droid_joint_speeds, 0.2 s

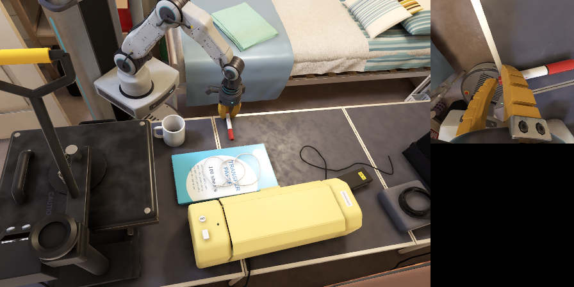R joints -12 31 100 46 -30, 489 88 7, 5 1 -100, 66 -75 3, 19. Torso joints 227. Camera 782 -585 886, -24 50 -83, 82 56 10

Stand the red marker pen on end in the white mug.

[0.10, -0.32, 0.03, 0.11, 0.47, 0.89, 0.000]
